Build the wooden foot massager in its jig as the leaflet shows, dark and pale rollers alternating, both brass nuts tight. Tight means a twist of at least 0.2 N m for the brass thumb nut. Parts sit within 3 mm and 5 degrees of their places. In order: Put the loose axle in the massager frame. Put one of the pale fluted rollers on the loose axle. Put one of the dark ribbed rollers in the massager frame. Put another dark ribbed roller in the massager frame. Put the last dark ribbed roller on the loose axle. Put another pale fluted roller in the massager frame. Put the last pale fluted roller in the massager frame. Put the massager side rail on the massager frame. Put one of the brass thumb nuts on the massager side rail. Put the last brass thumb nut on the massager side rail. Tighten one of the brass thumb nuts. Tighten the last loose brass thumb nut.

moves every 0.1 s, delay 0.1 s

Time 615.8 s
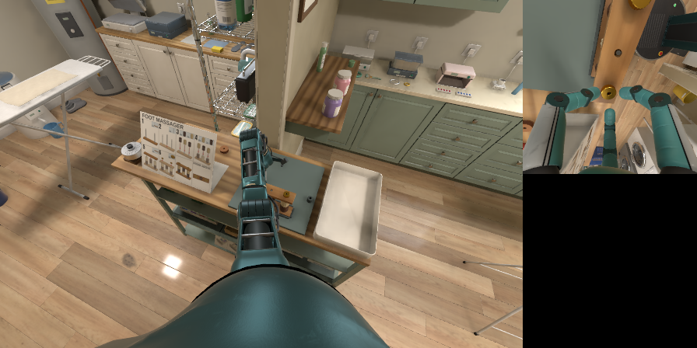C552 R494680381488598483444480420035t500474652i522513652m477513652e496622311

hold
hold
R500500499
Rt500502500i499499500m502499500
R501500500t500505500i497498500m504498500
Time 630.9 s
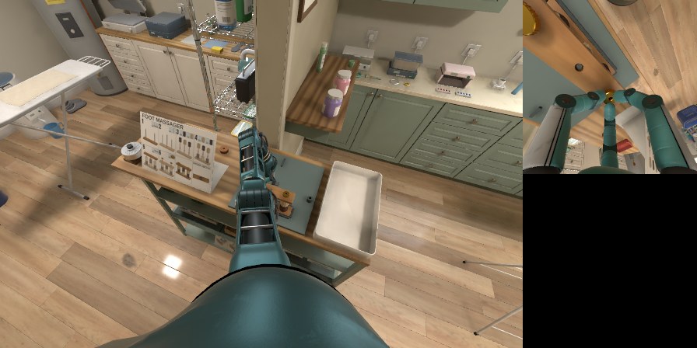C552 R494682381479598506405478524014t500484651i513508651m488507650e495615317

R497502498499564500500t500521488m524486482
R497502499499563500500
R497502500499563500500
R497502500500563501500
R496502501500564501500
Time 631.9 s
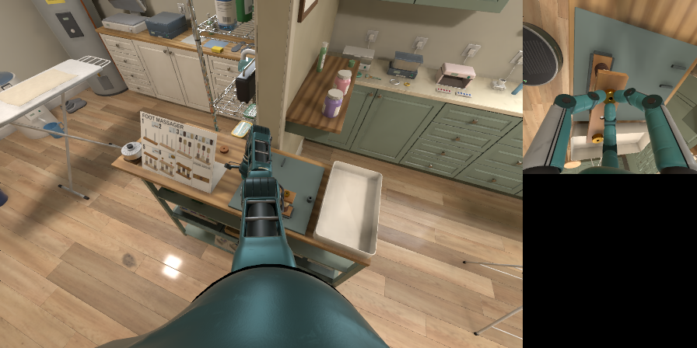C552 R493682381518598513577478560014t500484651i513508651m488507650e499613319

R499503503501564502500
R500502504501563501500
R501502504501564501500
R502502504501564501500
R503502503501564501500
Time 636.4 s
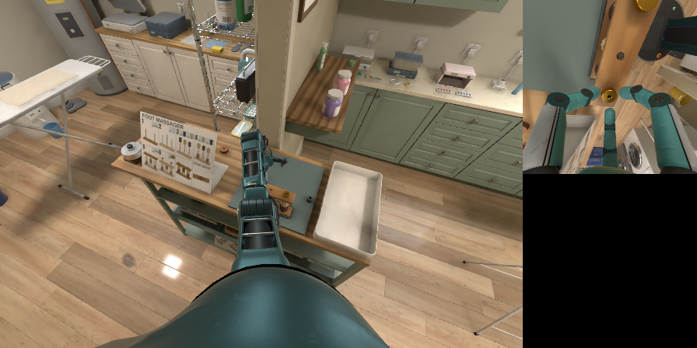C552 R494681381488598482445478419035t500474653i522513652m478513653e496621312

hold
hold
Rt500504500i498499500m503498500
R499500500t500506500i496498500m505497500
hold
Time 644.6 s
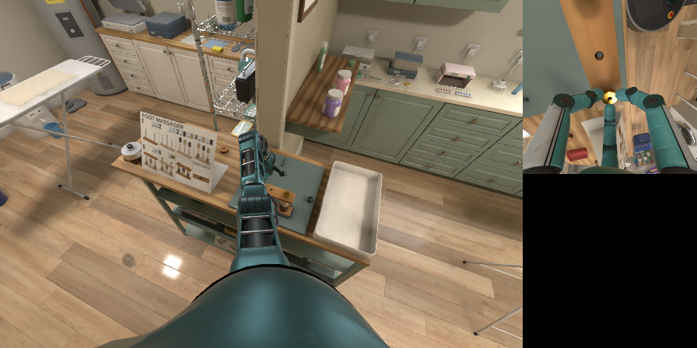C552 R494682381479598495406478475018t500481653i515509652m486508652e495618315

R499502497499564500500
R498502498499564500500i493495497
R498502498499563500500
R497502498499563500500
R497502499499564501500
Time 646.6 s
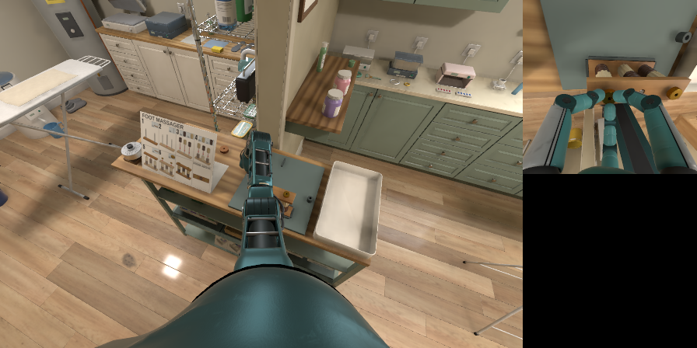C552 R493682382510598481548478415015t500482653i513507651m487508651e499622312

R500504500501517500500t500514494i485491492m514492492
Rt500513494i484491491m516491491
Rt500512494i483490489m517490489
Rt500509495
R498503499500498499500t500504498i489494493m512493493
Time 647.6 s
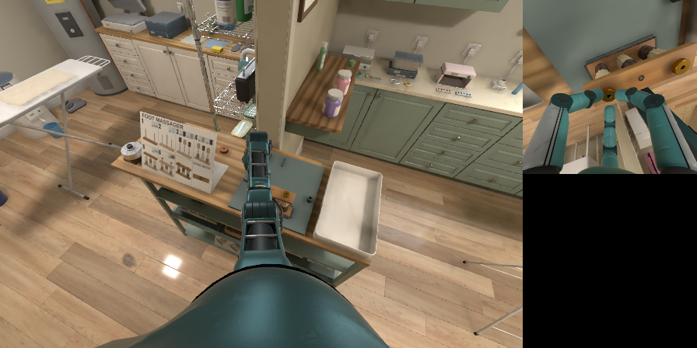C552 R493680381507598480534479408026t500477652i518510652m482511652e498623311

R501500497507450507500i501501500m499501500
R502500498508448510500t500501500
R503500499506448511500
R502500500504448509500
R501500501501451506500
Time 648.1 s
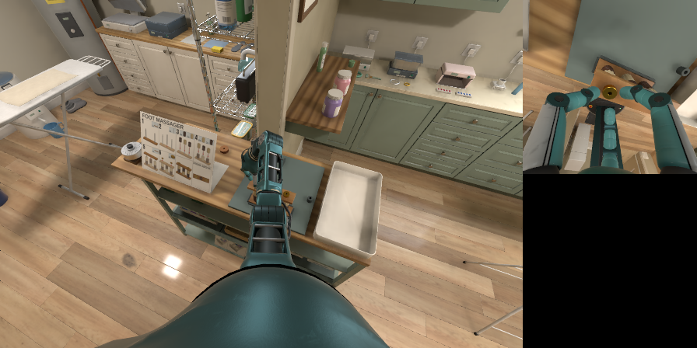C552 R493679381503600499596497471035t500474653i523513652m478513653e505622312

R500500501500455502500
R500505501500467501500
R499515500500484500500
R500516499
R500509499
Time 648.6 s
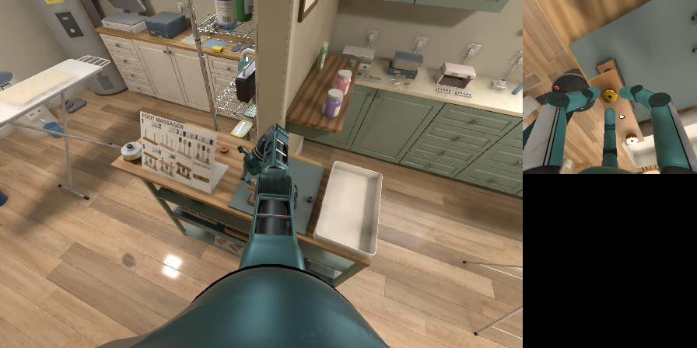C552 R493683381500600500597500526035t500474653i523513652m478513653e507606322

R501502500500500500500
hold
hold
Rt500501500m501500500
Rt500505500i496498500m505497500
R500499500500499500500t500505500
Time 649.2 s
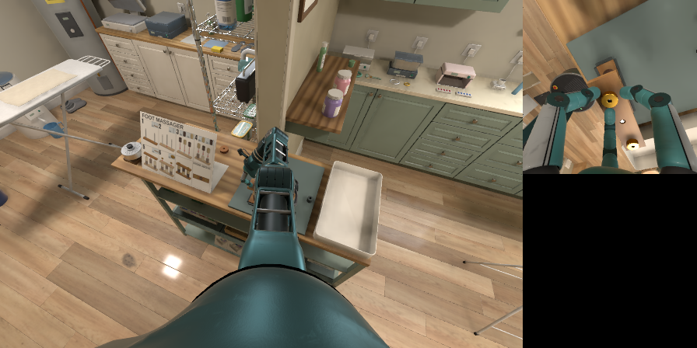C552 R494684381500600500597500526035t500474653i523513652m478513653e507605323

Rt500505500i496498500
R500500501500500500500t500505500i496498500m505497500
R500501500500501500500t500505500i496498500m505497500
R500500500500503500500t500500499i496498500m501500500
R500501500500511500500t500499499i496498500
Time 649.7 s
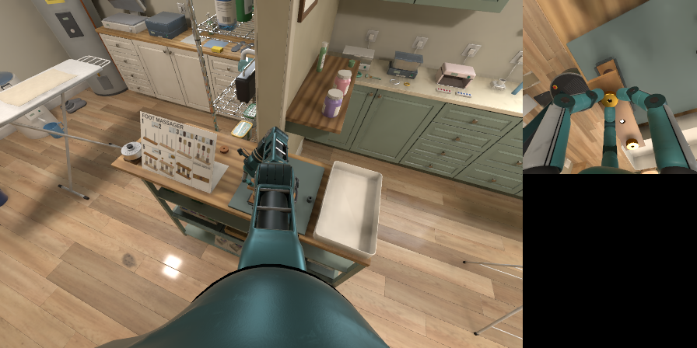C552 R493683381500600500597500526022t500481653i517510653m483510654e507605323

R500501500500519500500t500507497i494497497m509495496
R500501499500524500500t500517494i485491491m520488489
R500501499500530500500t500524488i475486482m529483480
R500501500500537500500t500525487i473484481m531482478
R500501499500541500500
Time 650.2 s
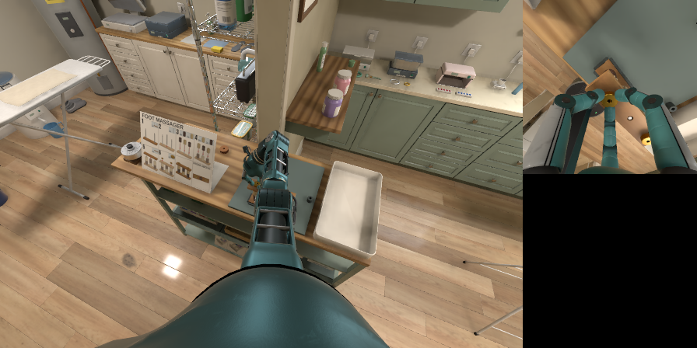C552 R494684381500600500599500487019t500483652i515509652m483510653e506621312

R500500500501542500500
R500501500501542500500
R500501500500542500500
R499501500500531500500
R499501500500516500500
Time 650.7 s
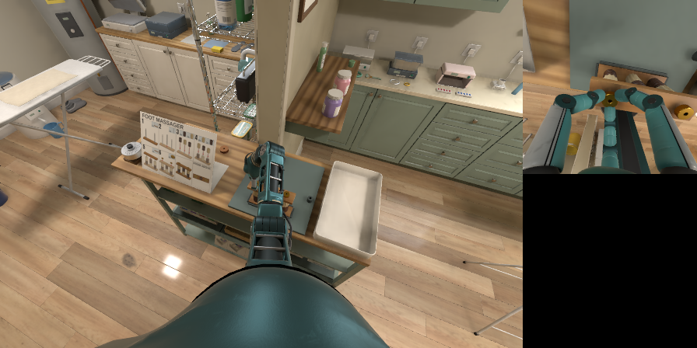C552 R494684381500600500566500425019t500483652i515509652m484509652e503631302

hold
hold
R502500499500508500500
R502500499500515500500t500520489i470483480
R501501499500512500500
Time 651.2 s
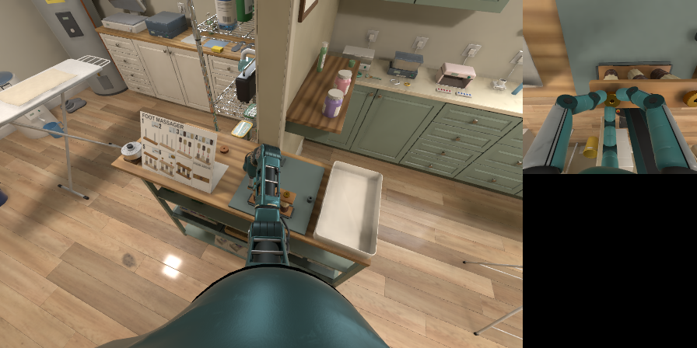C552 R493684381500600500556500417018t500485652i517510652m484509652e502632300

R501501499500506500500
hold
Rt500519489i471485480m532483479
R500501499500502500500i471485480m532483479
R500501499500508500500i471485480m532483478
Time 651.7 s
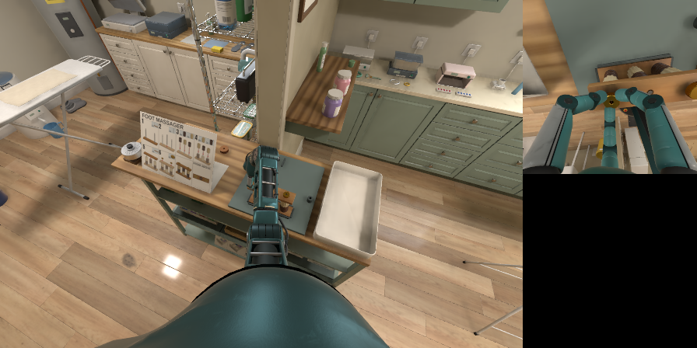C552 R493684381500600500549500413018t500486651i516509652m483510653e502633300

R500501499500514500500i471486480m532483478
R500501499500512500500i471486480m533483478
R500501499t500518490i471486480m533483478
Ri471487481m533483478
Ri471487481m533483478
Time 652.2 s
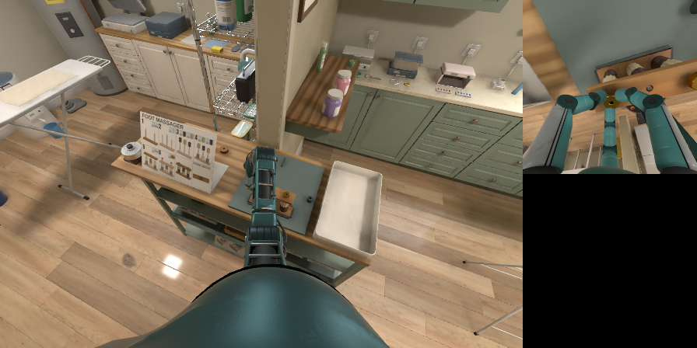C552 R493684381500600500537500407018t500486651i515509652m482510653e501633299

R500501500500502500500i471487480m533483477
R500501500500509500500i470487480m533483478
R499501499500514500500i470487480m533484478
R499501499500512500500t500520489i470488480m533484478
Ri470488480m533484478
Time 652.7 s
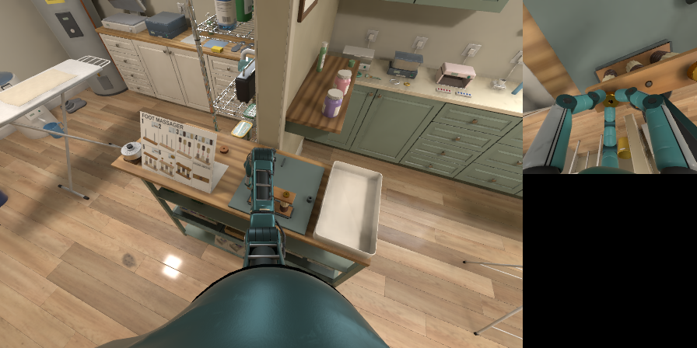C552 R493684381500600500525501403019t500484652i516509652m484509653e500634298

Ri470488480m532485478
Ri470488480m532485478
Rt500516492i477490486m525488485
Rt500506497i491497496m509496496
Rt500499500i501500500m499500500
R500500500499500500500t500499500
R500499500t500499500i501501500m498501500
R500495500t500498500i501501500m498501500
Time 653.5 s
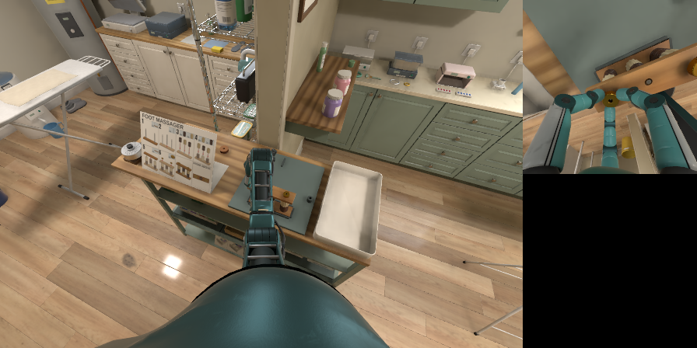C552 R493684381500600500525500403023t500481653i518510652m482510653e500634299

R500489500500502500500t500494500i504502500m495503500
R502481499t500487499i510506499m491505499
R505474498t500484500i514508500m488507500
R510469497t500486500i513507500m488507500
R513467495i507504500
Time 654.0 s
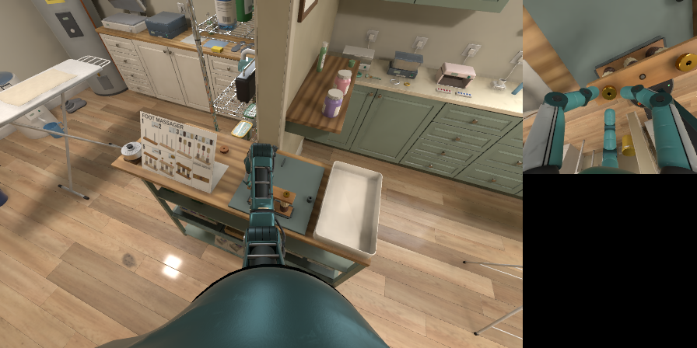C552 R495675380500600500523500403049t500467652i528516652m473516653e501633299

R515470494i503502500
R515475494
R513482495
R510488496
R506494497
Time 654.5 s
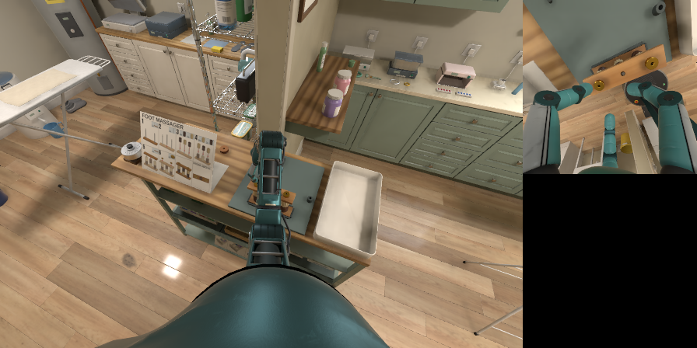C552 R502663378500600500523500403061t500461652i533519652m466519653e504632301

hold
hold
hold
hold
hold
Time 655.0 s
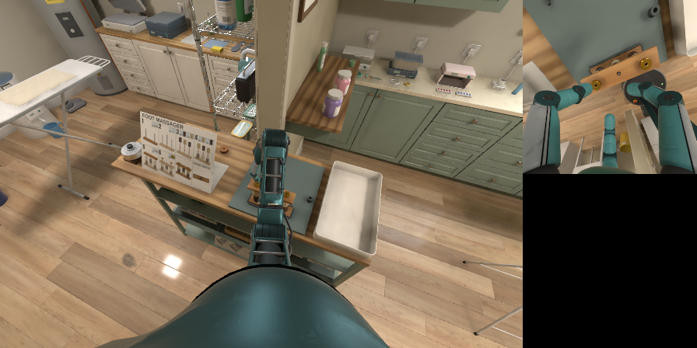C552 R503662377500600500523500403061t500461652i533519652m466519653e504632301

hold
hold
hold
hold
hold
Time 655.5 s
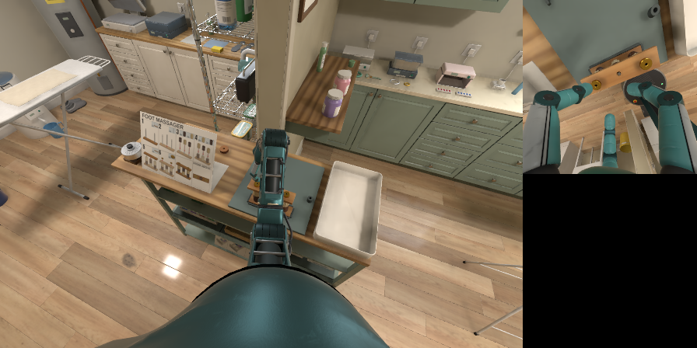C552 R503662377500600500523500403061t500461652i533519652m466519653e504632301

done
